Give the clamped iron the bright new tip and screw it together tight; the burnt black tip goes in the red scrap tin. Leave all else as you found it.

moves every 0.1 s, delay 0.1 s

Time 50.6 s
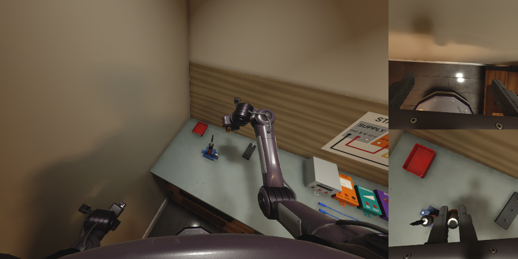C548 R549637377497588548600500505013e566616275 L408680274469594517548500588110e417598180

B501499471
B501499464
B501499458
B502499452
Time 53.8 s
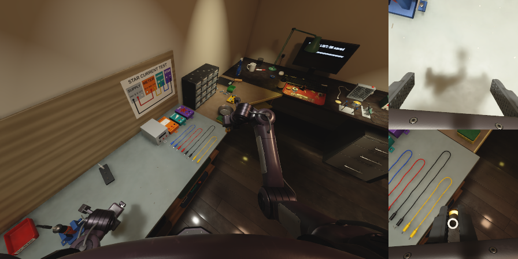C548 R549637377497588548600500505013e566616275 L408680274469593517548500588110e417598180

hold
hold
hold
L486493497500494500460
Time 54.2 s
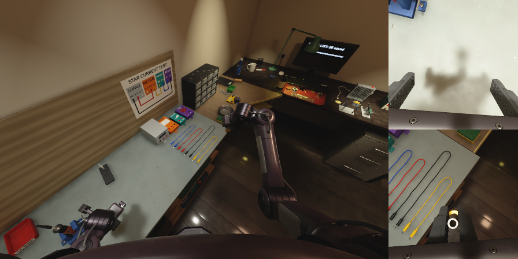C548 R549637377497588548600500505013e566616275 L408680274469593517548500588110e417598180

L471487494500487500460
L465484491500484500460
L463482491500483500500
L461482491500482500500
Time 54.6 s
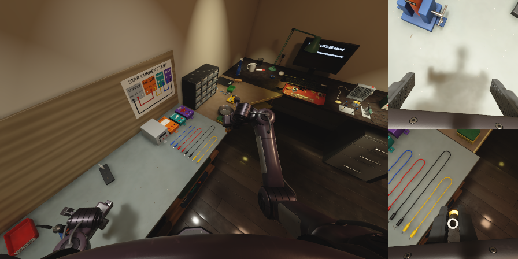C548 R549637377497588548600500505013e566616275 L393674271466594510527500596095e438606181

L461483492500483500460
L461483491500483499460
L460483491500483499500
L459484491500483500500
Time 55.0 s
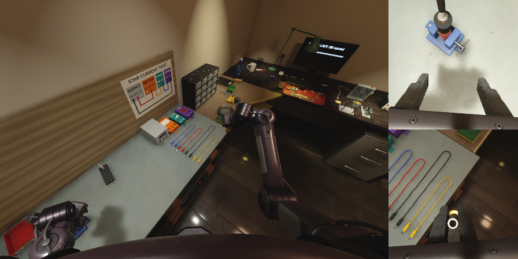C549 R549637377497588548600500505013e566616275 L376666268467594501501500600058e451618196

L458486491500485501500
L460492492500491501500
L464498493500496500500
L471500494
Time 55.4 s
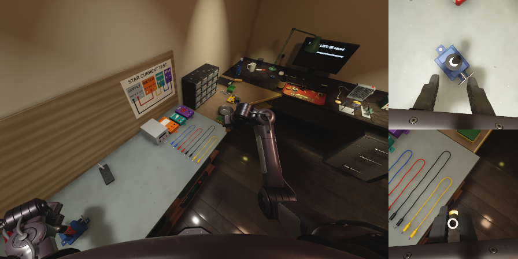C549 R549637377497588548600500505013e566616275 L359663265467594496486500599040e446623209

L479501496
L489500498
L497499498
hold
